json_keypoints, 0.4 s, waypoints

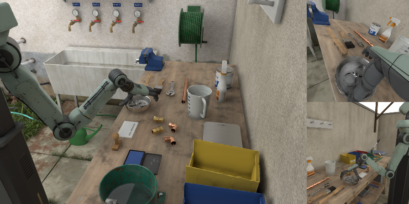R 490 -373 35, 24 18 -96, 61 -79 0, 115, tips 20 -40 128, 27 153 129, 5 153 130, -16 152 126. Camera -649 -730 749, 83 20 -52, 21 -98 -3
{"arm": {"points": [462.0, -394.4, 149.7, 449.1, -319.5, 34.8, 531.4, -426.8, 35.2], "thumb": [19.9, -40.5, 128.2], "index": [27.2, 152.9, 129.1], "middle": [5.0, 152.8, 129.7], "ring": [-16.3, 152.5, 126.4]}}

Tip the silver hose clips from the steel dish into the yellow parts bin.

{"arm": {"points": [462.0, -393.9, 142.7, 449.2, -319.7, 27.4, 531.4, -427.0, 28.4], "thumb": [19.9, -33.9, 133.4], "index": [27.2, 146.6, 133.0], "middle": [5.0, 151.1, 130.9], "ring": [-16.4, 150.2, 128.6]}}
